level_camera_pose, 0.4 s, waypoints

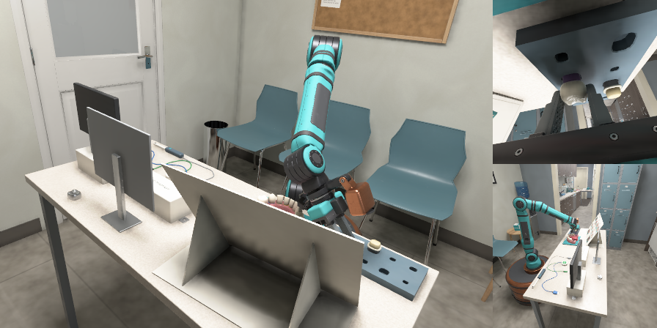R 290 523 695, 52 73 -44, 65 0 76, 32. Base. Camera 569, 3 42 91, 100 -7 0
R572631424552573456565500576032 B500500500

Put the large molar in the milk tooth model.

R570614425547573451572500569000
